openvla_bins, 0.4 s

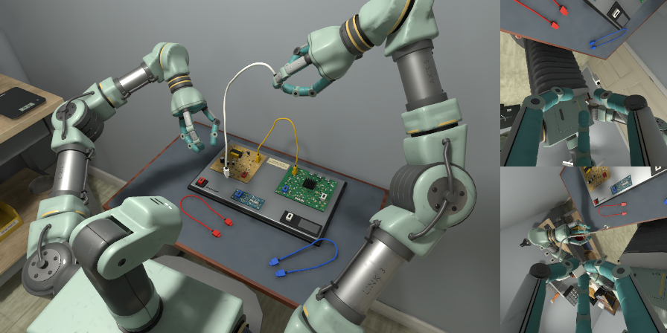R 69 -166 654, -65 30 70, -3 91 -41, 13, tips 0 -16 146, 9 5 144, -14 8 146. L -123 -58 864, 35 93 4, 87 -34 36, 37, tips 0 26 147, 23 -13 147, -23 -13 146. Base. Camera 1744, 1 -71 -71

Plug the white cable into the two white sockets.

128 128 128 128 128 128 1 128 128 128 128 128 128 128 128 128 128 128 128 128 128 128 65 128 128 128 128 128 128 128 128 128 128 128 128
